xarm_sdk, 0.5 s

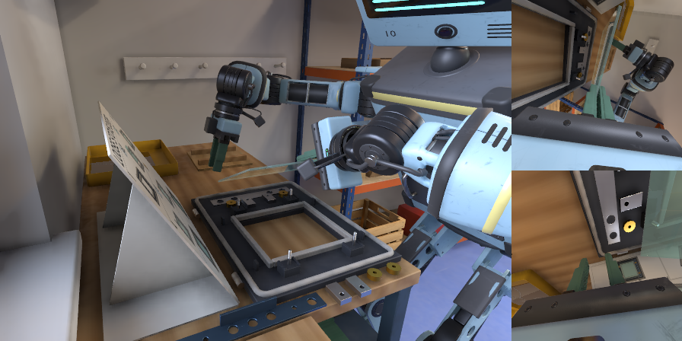R 570 -274 99, 27 2 -96, 4 100 3, 31. L 478 -14 175, -1 -90 -43, -1 -43 90, 4. Base. Camera 812 467 372, -41 -84 -35, -90 43 1
right.set_servo_cartesian([570.5, -273.8, 98.7, 178.2, 15.7, 177.2])
right.set_gripper_position(236)
left.set_servo_cartesian([478.1, -13.7, 175.4, 115.4, -0.2, -0.6])
left.set_gripper_position(28)
base.move(0.0, 0.0, 0.0)

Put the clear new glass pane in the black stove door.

right.set_servo_cartesian([520.2, -215.7, 98.6, 174.6, 3.2, 125.9])
left.set_servo_cartesian([483.2, 37.7, 154.6, 115.2, -0.6, -0.2])
left.set_gripper_position(0)
